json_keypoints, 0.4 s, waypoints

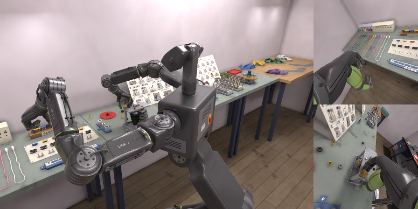R 529 -169 155, 0 0 -100, -51 -86 0, 38, tips 14 21 124, 24 74 126, 6 73 125, -10 41 62, -22 40 56. L 459 434 320, 9 -15 -98, -86 -50 0, 23, tips 17 -20 107, 16 -73 108, 6 -44 74, -10 -40 66, -22 -39 60. Base. Camera -314 852 769, 46 -78 -42, -86 -50 -1
{"right": {"points": [528.7, -168.2, 274.6, 544.2, -143.7, 154.6, 514.4, -193.6, 154.6], "thumb": [13.9, 20.6, 124.4], "index": [23.8, 74.1, 125.6], "middle": [5.9, 73.2, 125.4], "ring": [-10.1, 40.8, 61.9], "little": [-21.6, 40.0, 55.9]}, "left": {"points": [447.8, 452.0, 437.9, 440.1, 422.7, 319.8, 477.3, 444.5, 319.8], "thumb": [16.8, -20.3, 106.5], "index": [16.4, -73.3, 107.7], "middle": [6.1, -43.5, 74.1], "ring": [-10.0, -40.3, 65.9], "little": [-21.6, -39.0, 59.5]}, "base": [0.0, 0.0, 0.000]}

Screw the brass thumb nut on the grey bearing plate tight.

{"right": {"points": [528.6, -172.9, 275.0, 535.1, -149.6, 155.0, 523.7, -196.6, 155.0], "thumb": [15.4, 25.5, 124.4], "index": [23.9, 67.3, 125.6], "middle": [5.9, 68.2, 125.4], "ring": [-10.1, 40.2, 65.1], "little": [-20.9, 38.9, 59.4]}, "left": {"points": [447.6, 452.2, 438.0, 439.8, 423.0, 319.9, 477.2, 444.8, 320.0], "thumb": [16.9, -20.3, 106.5], "index": [16.6, -73.7, 107.6], "middle": [6.1, -43.5, 74.2], "little": [-21.0, -39.1, 59.0]}, "base": [0.0, -0.1, 0.000]}
